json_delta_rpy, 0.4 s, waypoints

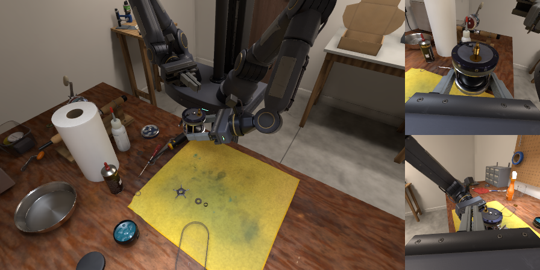R 380 159 231, 32 94 -12, 95 -32 6, 3. L 444 200 126, 30 -89 -34, -95 -32 0, 69. Base. Camera 863 514 594, -60 -41 -69, -56 83 0

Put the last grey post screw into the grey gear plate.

{"right": {"position": {"x": 8.7, "y": 23.6, "z": -12.6}, "rotation": {"roll": 2.2, "pitch": 2.9, "yaw": -2.4}, "grip": 0.04}, "left": {"position": {"x": 0.4, "y": 0.6, "z": 0.4}, "rotation": {"roll": -0.1, "pitch": -0.1, "yaw": 0.0}, "grip": 0.54}}
